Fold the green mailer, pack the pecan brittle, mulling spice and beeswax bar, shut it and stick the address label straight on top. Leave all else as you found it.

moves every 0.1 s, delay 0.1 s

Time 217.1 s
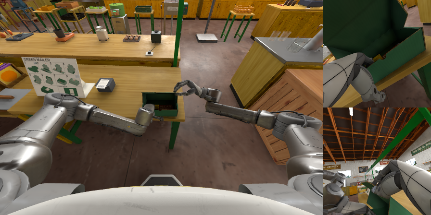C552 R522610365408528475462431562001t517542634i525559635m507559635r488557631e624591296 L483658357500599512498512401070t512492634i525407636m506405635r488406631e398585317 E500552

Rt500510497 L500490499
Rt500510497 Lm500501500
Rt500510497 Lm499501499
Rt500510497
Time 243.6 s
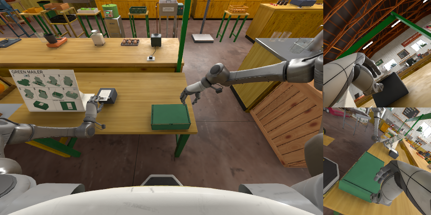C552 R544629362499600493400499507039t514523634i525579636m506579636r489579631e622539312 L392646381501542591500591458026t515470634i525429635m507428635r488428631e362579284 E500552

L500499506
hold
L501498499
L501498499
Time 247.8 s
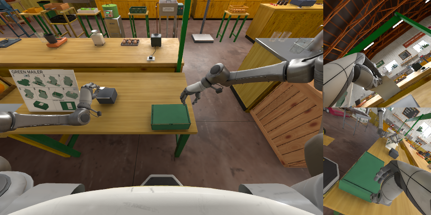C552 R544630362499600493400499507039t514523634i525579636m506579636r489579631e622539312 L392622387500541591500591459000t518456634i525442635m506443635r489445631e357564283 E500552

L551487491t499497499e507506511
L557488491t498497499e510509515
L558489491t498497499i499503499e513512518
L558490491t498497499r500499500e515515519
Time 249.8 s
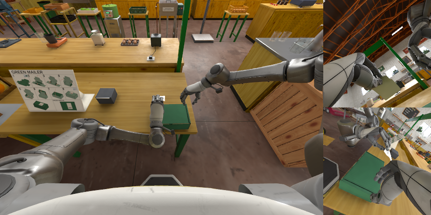C552 R543629362499600493400499507039t514523634i525579636m506579636r489579631e621539312 L502618354500533594500594467000t517456634i525443635m507443635r489440631e418619301 E500552

L544514474503500500500t498496499r500499500e544526480
L537516477t498496499e538517486
L522511485501501499500t498495498i499504499
L508505494t498494498m500502499
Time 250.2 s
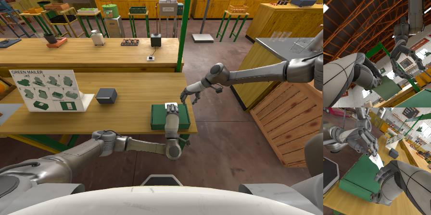C552 R543630362499600493400499507039t514523634i525579636m506579636r489579631e621539312 L519624344500529596500596471000t517456634i525443635m507443635r489439631e433627294 E500552

Lt497495498
Lt498496499i500503499
Lt498496499r500499500
Lt498496499
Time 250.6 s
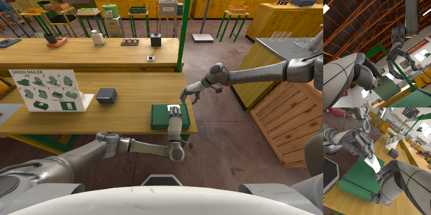C552 R543630362499600493400499507039t514523634i525579636m506579636r489579631e621539312 L520625343501529596500596471000t517457634i525443636m507443635r489439631e434627294 E500552

Lt498495498
R498498498 L498499499t498495498
Lt498495498
Lt498495499
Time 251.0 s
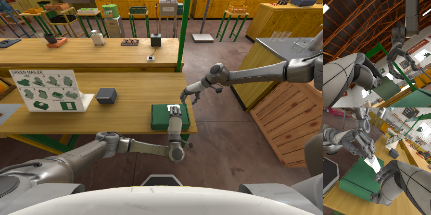C552 R543629362499600493400499507039t514523634i525579636m506579636r489579631e621539312 L520625343501529596500596471000t517456634i525443636m507443635r489438631e433627294 E500552

Lt498495499r500499500
Lt498495499
L498502499501500500500t498495498
L497509499503500500500t498496498
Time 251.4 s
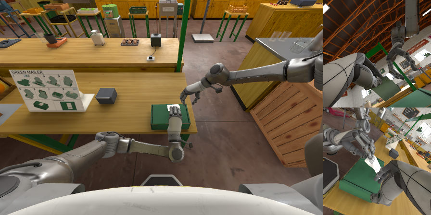C552 R543629362499600493400499507039t514523634i525579636m506579636r489579631e621539312 L520625343501529596500596471000t517456634i525443636m507443635r489438631e433627294 E500552

L497515498t498496498
L498516497t498495499
L499514496499500500500t498495499
L499512496498500500500t498495499
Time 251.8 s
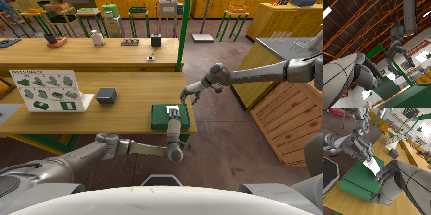C552 R543629362499600493400499507039t514523634i525579636m506579636r489579631e621539312 L519630343501527596500596473000t517456634i525443636m507443635r489437631e433628292 E500552

L499510496498500500500t498495498
Lt498495498
Lt498496498
L499499499t498495499
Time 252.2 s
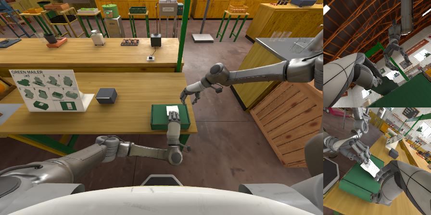C552 R543629362499600493400499507039t514523634i525579636m506579636r489579631e621539312 L519634342501529596500596471000t517456634i525443636m507443635r489437631e433630290 E500552

Lt498495499
R493501499 L499500499499500500500t498495499
R478504500 L499501498t498495498
R464508501 L499502498498500500500t498495498
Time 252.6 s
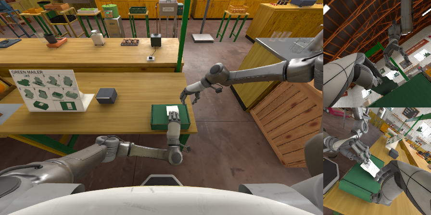C552 R541630362498600493400499507039t514523634i525579636m506579636r489579631e619540314 L519635342500530595500595470000t517456634i525443636m507443635r489437631e433630290 E500552

R457509501500500500500 L498503498497501500500t498495498i499504499
R457509501 L498504498t498495498
R458508501 L499504497498501500500t498495498
R465510500 L500503497498501500500t498495498
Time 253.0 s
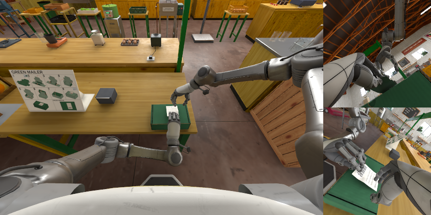C552 R525634362499600493400499507039t514523634i525579636m506579636r489579631e607542322 L519637341501533595499595467000t517456634i525444636m507443635r489437631e433631289 E500552

R480515499 Lt498495499
R493518499 Lt498495499i499503499
R500516499 Lt498495499
R500512498 Lt498495498
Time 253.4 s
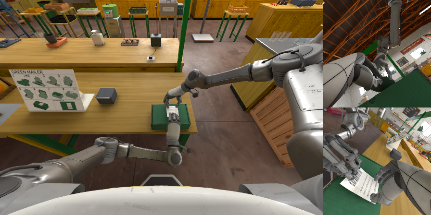C552 R518640363499600493400499507039t514523634i525579636m506579636r489579631e603548325 L519637341502534594499594466000t517457634i525443636m507443635r489437631e432631289 E500552

Lt498494498
R500504499500500500500 Lt498493498
Lt498492497i500504498
Lt498492497i499505498m500503499
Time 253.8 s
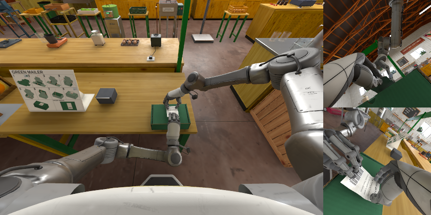C552 R517642363498600493400498507039t514522634i525579636m506578635r489579631e603548325 L519637341502534594499594466000t517457634i525443636m507443635r489437631e432631289 E500552

L499498499497500500500t499495498i499503499m500502499e499498503
L499496499491500500500t500499500i499500500m500501500e497499502
L499494501485500500500t500501500i500499500m500499500e496500500
L499493502482500500500t500501500r500499500e497501498
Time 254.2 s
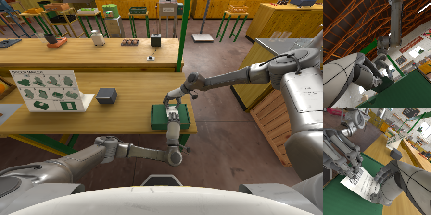C552 R517641363498600493400498507039t514522634i525579636m506578635r489579631e603548325 L519637341502542591499591458000t517457634i524443636m507443635r489437631e431630290 E500552

Rt500501501m500502502 L499494502482500500500t500501500i500499500m500498500r500498500e498501498
L500495502482500500500t500502500i500498500m500498500r500498500e500501499
L500495503482500500500t499505500i500496500m500496500r500495500
L499495504482500500500t499509500i500492500m500493500r500492500
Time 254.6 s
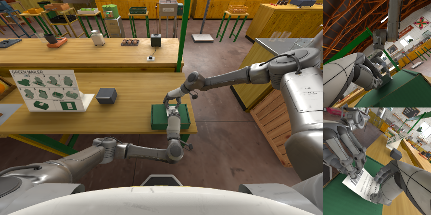C552 R517641363498600493400498507039t514523635i525579636m506578635r489579631e603548325 L519636342502564577499577436002t517459634i525441636m507441635r489435631e431631289 E500552

L499497504483500501500t498513500i500490500m500490500r500489501
Rm500503501 L499498503483500501500t498512499r500493501
L499499502482500500500t499509499e508499502
L499500501482500500500t499506499r500501500
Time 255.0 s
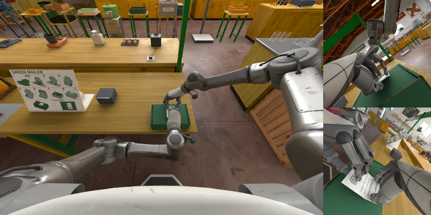C552 R517641363498600493400499507039t514523635i525579636m506578635r489579631e603548325 L519636344501581558498558419022t515469634i525431636m507431635r489425632e434631289 E500552

Rt500499499 L500500500482500500500r500502500
L499500499482500500500t499505501r500503500
L499499498485500500500
L500499494491500501500t500501501r500502500
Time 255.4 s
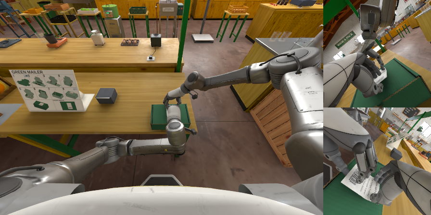C552 R517642363498600493400498507039t514522634i525579636m507578635r489579631e603548325 L519638343501593536498536407027t515473633i525430636m507430635r489427632e438632288 E500552

L500499493t501495501r500502500
Rm500504502 L499500495e500499501
Rt500500501 Le499499502
hold
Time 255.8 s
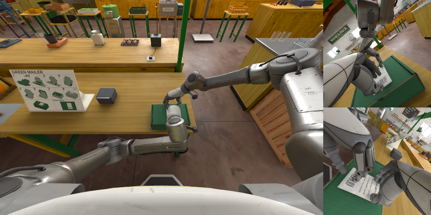C552 R517642363498600493400498507039t514523634i525579636m507578635r489579631e603549325 L520638341500595531498531405023t515470635i525430636m507430635r489429632e439632289 E500552

hold
L499498488506500499500
Rm500504502 L500498477512500499500
L499501471515499500500e493506489
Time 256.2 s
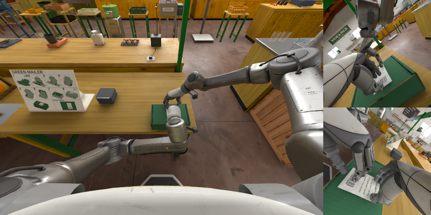C552 R517641363498600493400498507039t514523634i525579636m507578635r489579631e603548325 L519637338501593536498536407023t515469635i525430636m507430635r489429632e437633286 E500552

L499505473516498500500e494505490
L498510474516498500500
L498513474515498500500e496511478
L499516477514498500500e497513472
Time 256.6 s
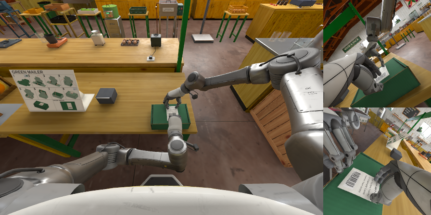C552 R517641363498600493400498507039t514523634i525579636m507578635r489579631e603548325 L519639328500583556500556417023t515469635i525430636m507430635r489429632e435636280 E500552

L499520482511498500500e497511476
Rm500505502 L499524492507499500500e496505487
L499526501e495502495
R500505499t500499500 L499519508
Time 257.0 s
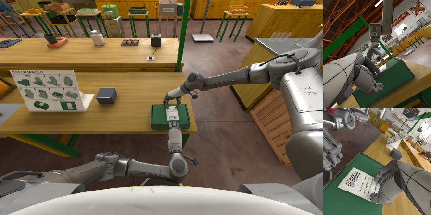C552 R517641364498600493400498507039t514523634i525579636m507578635r489579631e603548325 L519648323498574567502567426023t515469635i525430636m507430635r489429632e434639273 E500552

R500505498 L498509510
R500505493 L498502507
R501505487
R501505482
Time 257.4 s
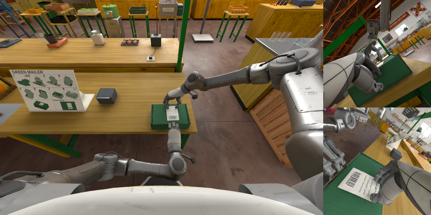C552 R517641362498600494400498507040t514523634i525579636m506579635r489579631e604548325 L519651326498574567502567426022t515469635i525430636m507432635r489429632e433639274 E500552

R501505480 Lm499498501
R500505479
R500505479m501503502 Lm499497502
R500505478
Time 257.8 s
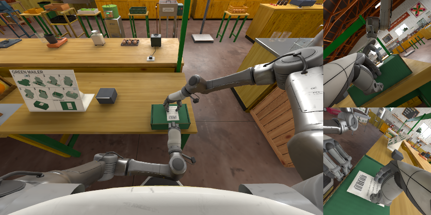C552 R517642356497600494400498507041t514522634i525579636m506581636r489579631e606546323 L519651326498574568501568426022t515469635i525430636m506432635r489429632e433639274 E500552

R501506478 Lm500497501
R501506478m501502502
R501505478m502501502 Lm500497501
R501506477t500501500 Lm500496501
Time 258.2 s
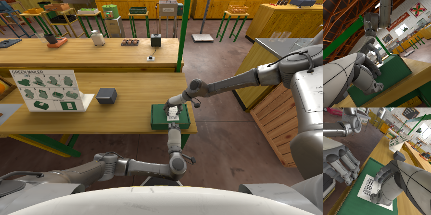C552 R518642349497600494400498507041t514522634i525579636m506580636r489579631e608545322 L519651326498574568501568426022t515469635i525430636m506432635r489429632e433639274 E500552

R501506478
R500505485
hold
Lm500496501
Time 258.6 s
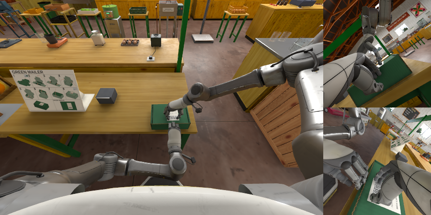C552 R518642342497600494400498507039t514523634i525579636m507578635r489579631e609543322 L519651326498574568501568426022t515469635i525430636m506431635r489429632e433639274 E500552

hold
Rm500503502 Lm500495501
Li500499500r500499500
R501500498 L499500498t499504499i500496499m500490501r500496500
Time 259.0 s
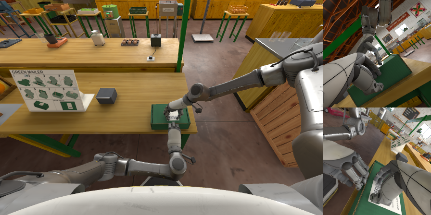C552 R518642342497600494400498507039t514523634i525579636m507578635r489579631e609543322 L519652326498574567501568426022t515469635i525430636m507431635r489429632e433639274 E500552

R501492499m500504502 L497499493t499507500i500492500m500486501r500493500
R502477499m500503501 L489491486498501500500t498510500i500490500m499482501r500490500
R506463499m499500499 L479483481497502500500t499507500m499488500e479502487
R519464498m499498498 L467478485497504500500m500500499e466501484
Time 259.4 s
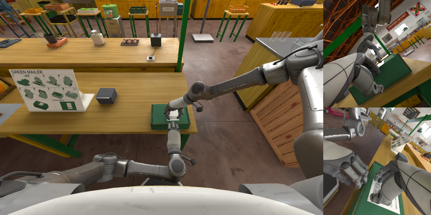C552 R519636341498600493400498507040t514523634i525579636m507581637r489579631e610535319 L516649322499575566501566425044t514477634i525421635m506414636r489420632e429640270 E500552

R533472499m500498499 L459478492496505500500m501506500e455495490
R541478500 L455479498496505500500m501506500e450489498
R543479501m500499500 L455479499496505500500e449484502
R542480501 L454480499495505501500e448481501
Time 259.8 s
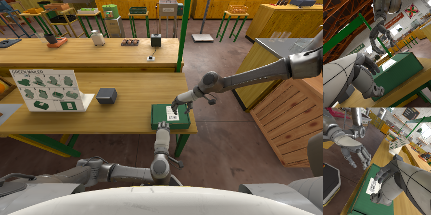C552 R533625342498600494400498507039t514523634i525579636m507579636r489579631e623530309 L500641319504579561495561421045t514479634i525419635m507418636r489418632e409636268 E500552

R538480500 L457480498496505501500e451478500
R524486499 L472487498498503500500e469485500
R509494499 L489495498e489494501
Le500500501
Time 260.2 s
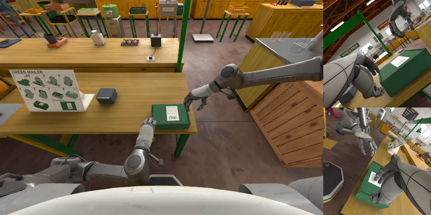C552 R545618342498600493400498507039t514523634i525579636m506579636r489579631e630527301 L487635319507582557490557419045t514479634i525419635m507419636r489418632e396630268 E500551

L500500500
hold
hold
hold
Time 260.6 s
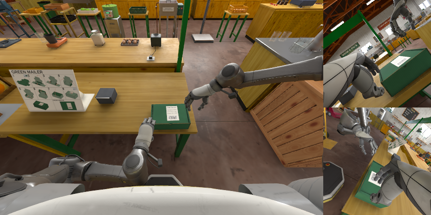C552 R546618342498600493400498507039t514523634i525579636m506579636r489579631e630527300 L486634318507582557490557419045t514479634i525419635m507419636r489418632e396630268 E500552

R499500498
R499500499
hold
hold
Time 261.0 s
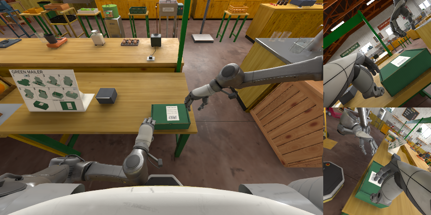C552 R546618342498600493400499507039t514523634i525579636m506579636r489579631e630527301 L486635318507582557490558419045t514479634i525419635m507419636r489418632e396630268 E500552

hold
hold
hold
hold
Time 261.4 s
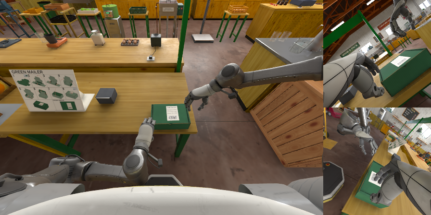C552 R546618342498600493400498507039t514523634i525579636m506579636r489579631e630527301 L486635318507582557490558419045t514479634i525419635m507419636r489418632e396630268 E500552

hold
hold
hold
hold
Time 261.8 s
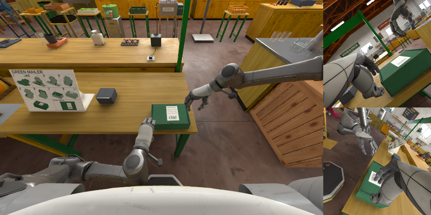C552 R546618342498600493400498507039t514523634i525579636m506579636r489579631e630527301 L486635318507582557491558419045t514479634i525419635m507419636r489418632e396630268 E500552

done
